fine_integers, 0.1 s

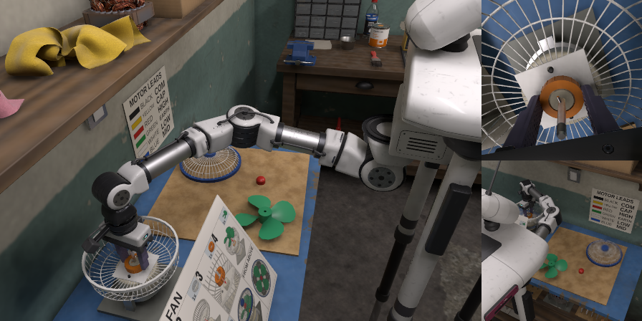R 759 362 126, 0 0 -100, 100 -4 0, 48. Base. Camera 284 803 850, 31 -74 -59, -93 -36 -3
75875,36221,12590,-22587,-21783,20,4813,0,0,0

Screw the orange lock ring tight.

75783,36211,12597,-23832,-20327,122,5813,0,-3,0
